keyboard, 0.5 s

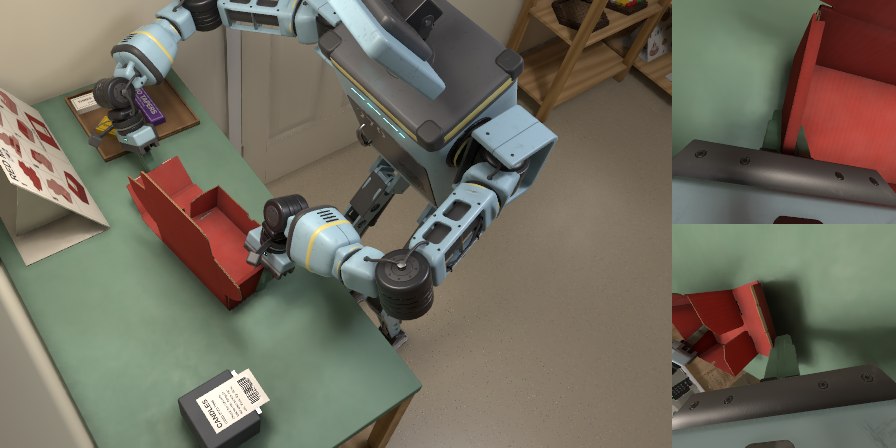R -288 1258 1003, 40 82 -41, -57 57 59, 0. L -29 1288 746, -24 94 -24, -71 1 71, 9. Base. Camera 2128, 9 81 58, 99 -11 0

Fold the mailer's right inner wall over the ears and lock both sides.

R> d21 r34 s20 j1 L> x9
